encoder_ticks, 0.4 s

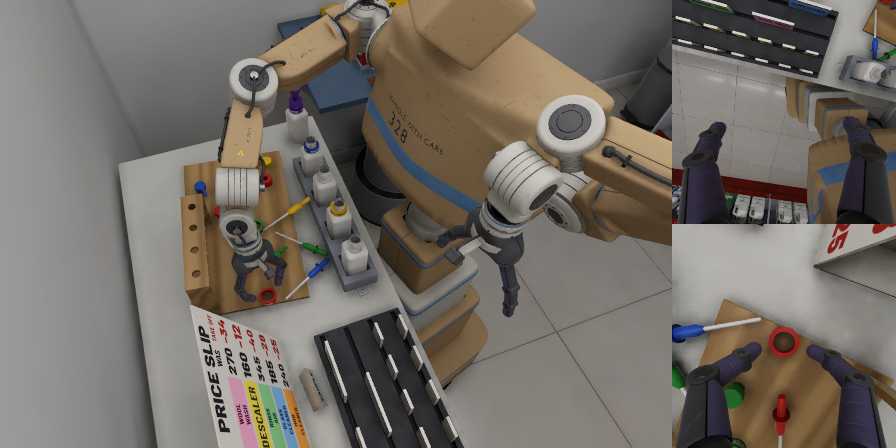R joints 89 0 -112 59 -59 16 153, 457 -53 897, 0 21 -98, 100 1 0, 49, tips 0 -33 146, 0 33 147. L joints 162 44 -110 138 -74 57 -87, 220 270 1205, 0 0 -100, 0 -100 0, 126, tips 0 75 146, 0 -74 147. Torso joints 562. Base. Camera 608 442 1876, -32 -46 -83, -82 57 0
3064,2045,773,2720,1373,2227,3787,49,0,-33,146,0,33,147,3889,2554,801,3615,1209,2693,1056,126,0,75,146,0,-74,147,562,0,0,2048

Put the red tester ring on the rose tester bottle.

3028,2028,761,2681,1396,2216,3771,36,0,-25,146,0,26,147,3885,2555,801,3619,1212,2688,1061,126,0,75,146,0,-74,147,564,0,0,2048
